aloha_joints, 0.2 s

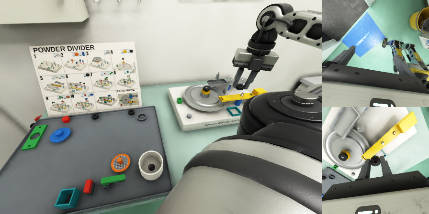R joints 78 128 -71 109 -79 96 -131, 155 -571 165, 0 1 -100, -91 -41 -1, 28. L joints 73 117 -54 128 -71 101 -165, 215 440 198, 0 0 -100, 0 -100 0, 110. Torso joints 442. Base. Head -47 42. Camera 97 -62 422, 51 -55 -67, -73 -68 0
[1.267, 2.041, -0.935, 2.228, -1.237, 1.768, -2.877, 1.00, 1.355, 2.232, -1.235, 1.900, -1.384, 1.682, -2.293, 0.26, 0.442, 0.000, 0.000, 0.000, -0.823, 0.732]

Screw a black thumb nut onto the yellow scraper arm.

[1.267, 2.040, -0.935, 2.228, -1.238, 1.768, -2.877, 1.00, 1.336, 2.222, -1.237, 1.790, -1.401, 1.688, -2.398, 0.14, 0.442, 0.000, 0.000, 0.000, -0.823, 0.732]
